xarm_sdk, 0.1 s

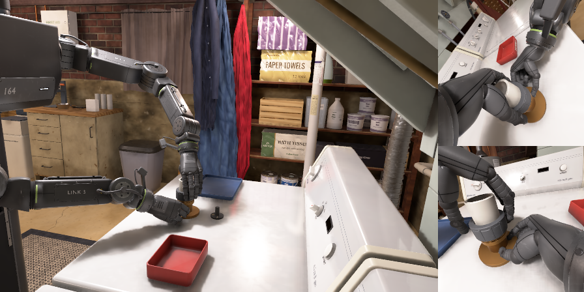R 523 80 14, 23 75 -62, 96 -27 3, 11, tips 18 22 103, 16 55 104, 5 36 61, -8 34 54, -18 33 49. L 530 107 70, 0 3 -100, -39 92 2, 66, tips 13 0 105, 18 -79 105, 3 -78 106, -10 -79 102, -23 -79 90. Base. Camera 766 -727 424, -16 96 -23, 98 17 3
right.set_servo_cartesian([522.8, 79.7, 14.0, 177.6, -51.3, 76.3])
right.set_gripper_position(116)
right.move_thumb(18.0, 22.1, 103.0)
right.move_index(16.1, 54.8, 103.6)
right.move_middle(5.2, 36.5, 61.2)
right.move_ring(-7.9, 34.4, 54.0)
right.move_little(-18.1, 33.3, 48.8)
left.set_servo_cartesian([530.1, 107.2, 70.3, 178.7, 0.8, -157.2])
left.set_gripper_position(697)
left.move_thumb(13.2, 0.2, 104.8)
left.move_index(18.1, -78.8, 105.4)
left.move_middle(3.2, -78.1, 105.7)
left.move_ring(-10.4, -78.6, 102.1)
left.move_little(-22.8, -78.5, 90.2)
base.move(0.0, 0.0, 0.0)

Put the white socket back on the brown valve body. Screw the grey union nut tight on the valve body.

right.set_servo_cartesian([521.7, 80.6, -2.3, 179.8, -50.0, 74.5])
right.set_gripper_position(195)
right.move_thumb(13.0, 17.8, 104.0)
right.move_index(12.4, 61.0, 105.4)
right.move_middle(5.2, 36.5, 61.3)
right.move_ring(-7.9, 34.4, 53.5)
right.move_little(-18.0, 33.3, 48.9)
left.set_servo_cartesian([528.9, 105.6, 69.7, 179.8, -0.3, -139.2])
left.set_gripper_position(698)
left.move_thumb(13.5, -0.4, 104.8)
left.move_index(18.1, -79.2, 105.4)
left.move_middle(3.2, -77.5, 105.7)
left.move_ring(-10.4, -78.9, 102.1)
left.move_little(-22.9, -80.1, 89.5)
base.move(-0.1, 0.0, 0.0)
